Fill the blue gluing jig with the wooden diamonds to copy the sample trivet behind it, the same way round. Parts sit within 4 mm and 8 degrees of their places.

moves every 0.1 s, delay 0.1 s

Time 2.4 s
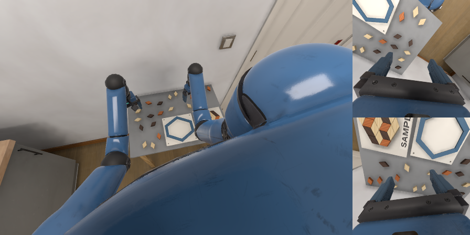C562 R525685387500600500418500443094e535643310 L439664346500600500418500443094e446630271

hold
B502498496
B507492487
B513484475
B519477463
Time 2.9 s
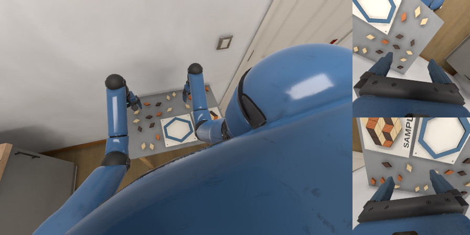C561 R526684388500600501418501443094e536643312 L440664347500600501418501443094e447630273

R503504505 B524471453
B527467447
B527465445
L501499499 B527465445
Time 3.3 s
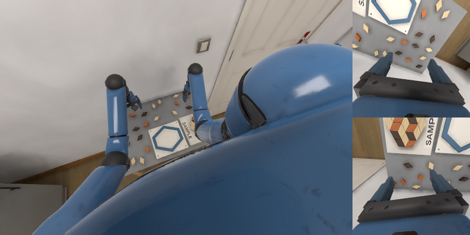C562 R526685387500600500418500443094e535643308 L439664346500600500418500443094e446630269

B525468449
B522473455
B517479464
B512485476
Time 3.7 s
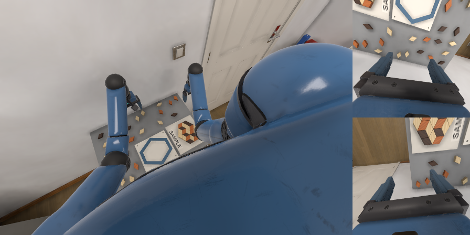C562 R525685387500600500418500443094e533643308 L439664346500600500418500443094e444630268

B506493489
hold
hold
hold
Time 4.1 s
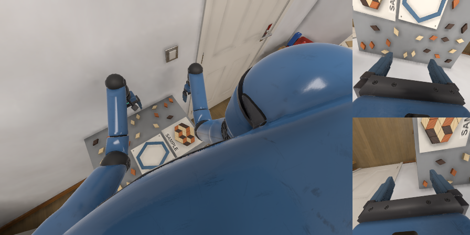C562 R526685387500600500418500443094e535643310 L439664347500600500418500443094e446630271

hold
hold
hold
hold
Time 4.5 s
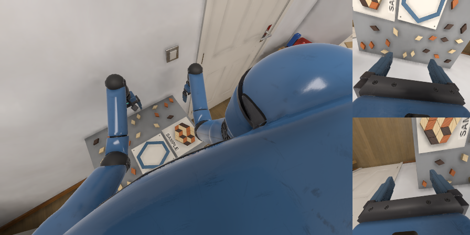C562 R525685387500600500418500443094e535643309 L439664346500600500418500443094e445630270

hold
hold
hold
R500502500 L500502500
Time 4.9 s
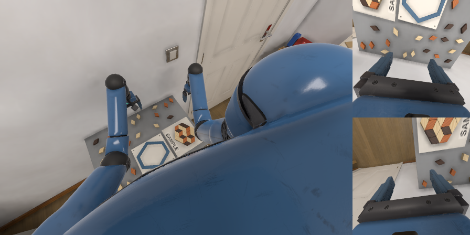C562 R526685387500600500418500443094e535643310 L439664347500600500418500443094e446630271

R501509501e500509500 L501509501e500509500
R501516500e500518500 L501516500e500517500
R500521500e500521500 L500521500e500521500
R499525500e500520499 L499525500e500521499
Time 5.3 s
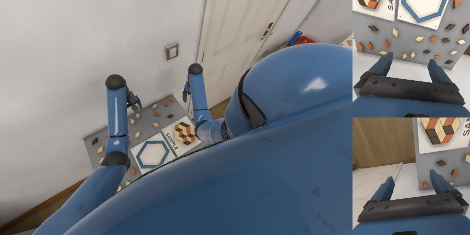C562 R526685387500600500418500443094e535643309 L439665346500600500418500443094e446630270

R499523500e500520499 L499524499e500521499
R500521500e500520500 L500521499e500520500
R500520500e500520500 L500519500e500520500
R501519499e500520500 L501519500e500520500
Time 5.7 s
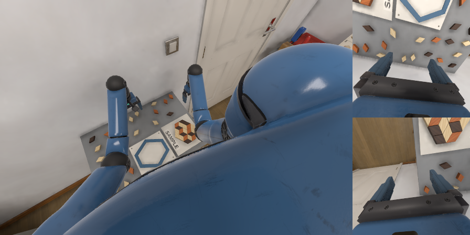C562 R525687387500600500418500443094e535643310 L439666346500600500418500443094e446630270

R500518500e500520500 L501518501e500520500
R500519500e500520500 L500519500e500520500
R500519500e500520500 L500519500e500520500
R500519500e500520500 L500519500e500520500
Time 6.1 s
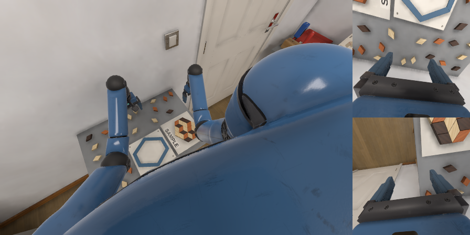C562 R525687387500600500418500443094e535643309 L439666346500600500418500443094e446630270

R500518500e500520500 L500518500e500520500
R500515500e500520501 L500515499e500519501
R500508500e500514501 L500508500e500514501
hold
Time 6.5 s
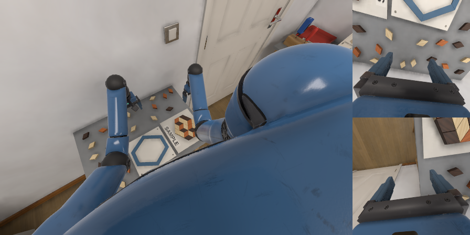C562 R525685387500600500418500443094e535643310 L439664346500600500418500443094e446630271

R500500499
hold
L500501499
hold
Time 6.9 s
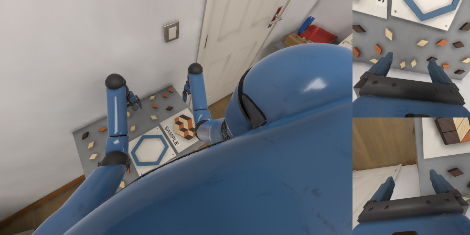C562 R525685387500600500418500443094e535643310 L439664346500600500418500443094e446630271

R496503498500497500460 L498503496500501500460
R487509493500490500460 L495509489500504500460
R477511488500485500460 L491513480500506500460
R468508483500483500500 L486514472500507500500
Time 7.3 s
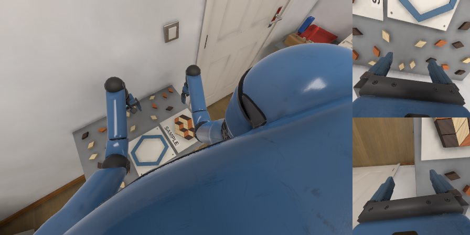C562 R520688384500600500426500432086e533644307 L437667342500600500415500447084e445633266

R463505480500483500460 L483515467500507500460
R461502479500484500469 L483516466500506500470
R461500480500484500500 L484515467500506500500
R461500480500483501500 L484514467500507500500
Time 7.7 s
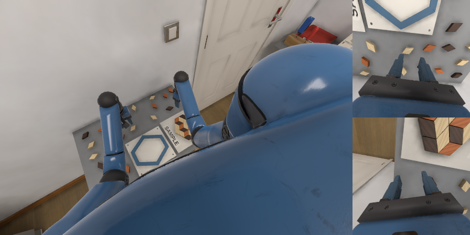C562 R503689376501600500446501416043e530646302 L430674327500600500410500456040e444641253

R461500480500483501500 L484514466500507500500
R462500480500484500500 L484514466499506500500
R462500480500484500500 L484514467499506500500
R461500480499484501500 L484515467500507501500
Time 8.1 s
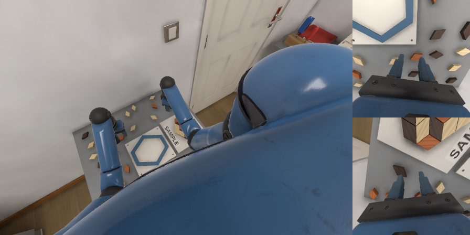C562 R484689365501600500472501404040e526646299 L422681311500600500406501467040e444646239

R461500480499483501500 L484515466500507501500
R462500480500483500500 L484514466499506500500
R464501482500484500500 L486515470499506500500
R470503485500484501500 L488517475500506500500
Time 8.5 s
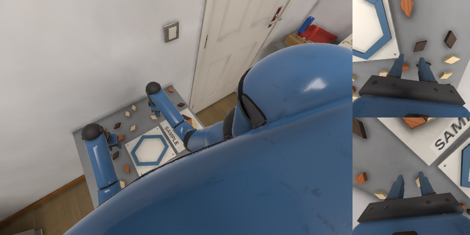C562 R469690358501600500494500400040e520645298 L416687298500600500403500475040e446649227

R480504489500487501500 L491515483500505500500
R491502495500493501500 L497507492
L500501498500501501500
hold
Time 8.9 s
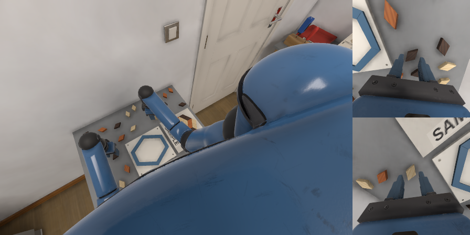C562 R464691355500600500507500400040e519645298 L414691293500600500402500480040e447649222

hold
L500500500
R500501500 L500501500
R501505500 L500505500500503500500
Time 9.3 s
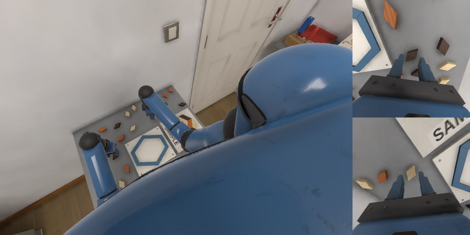C562 R464691355500600500507500400040e519645298 L414691293500600500402500480040e447649222

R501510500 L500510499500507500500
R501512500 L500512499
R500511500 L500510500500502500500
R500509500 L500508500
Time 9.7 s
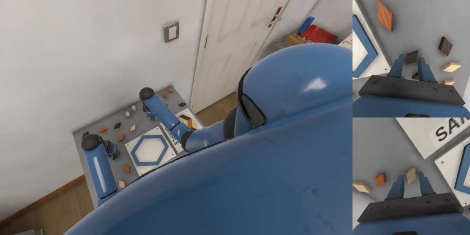C562 R464696355500600500507500400040e519645297 L414696293500600500401500486040e447649221

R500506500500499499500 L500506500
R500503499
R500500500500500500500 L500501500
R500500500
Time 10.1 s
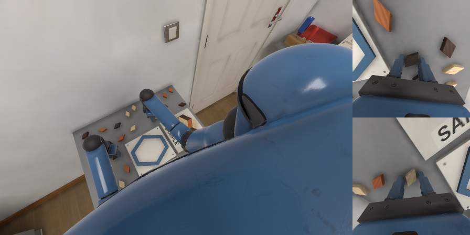C562 R464697355501600500507500400040e519645297 L414697293500600500401500487040e448649221

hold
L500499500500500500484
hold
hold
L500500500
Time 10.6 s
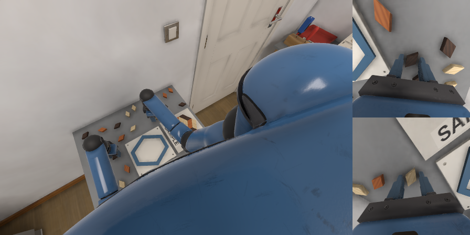C562 R464697355500600500507500400040e519645297 L414697293500600500401500487030e447649221

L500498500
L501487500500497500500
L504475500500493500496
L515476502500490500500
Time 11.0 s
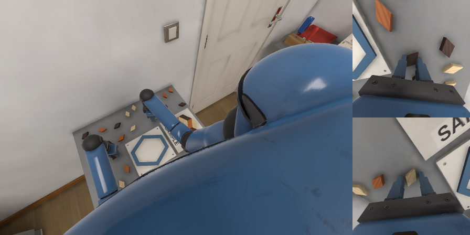C562 R464697355500600500507500400040e519645297 L414693293500600500401500483026e447649222

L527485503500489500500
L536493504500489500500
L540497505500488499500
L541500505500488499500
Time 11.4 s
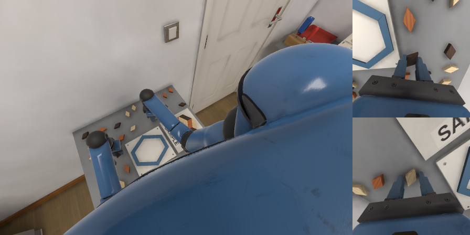C562 R464697355500600500507500400040e519645297 L427687295499600500406499467026e449649220

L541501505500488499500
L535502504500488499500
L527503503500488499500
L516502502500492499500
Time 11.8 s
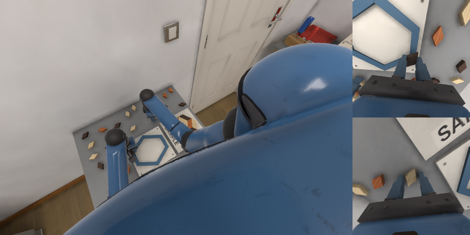C562 R464697355500600500507500400040e519645297 L444688297500600500415500448026e450649220

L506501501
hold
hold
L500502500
